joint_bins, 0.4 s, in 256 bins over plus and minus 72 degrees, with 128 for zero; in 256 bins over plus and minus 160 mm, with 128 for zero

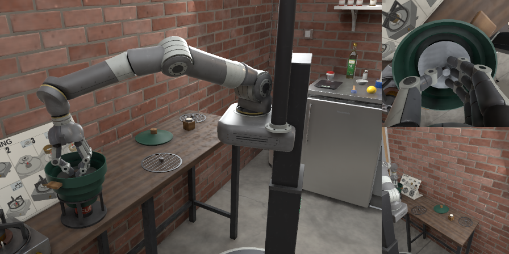R joints -60 62 -42 59 11 91 145, 587 448 191, -8 -5 -100, -86 -50 9, 16, tips 0 -18 176, 30 12 176, 0 21 179, -30 10 177. Torso joints 904. Camera -157 1295 762, 32 -87 -37, -94 -34 -2

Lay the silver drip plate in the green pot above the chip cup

128 131 129 128 131 124 129 2 128 128 128 128 128 128 128 128 128 128 128 128 128
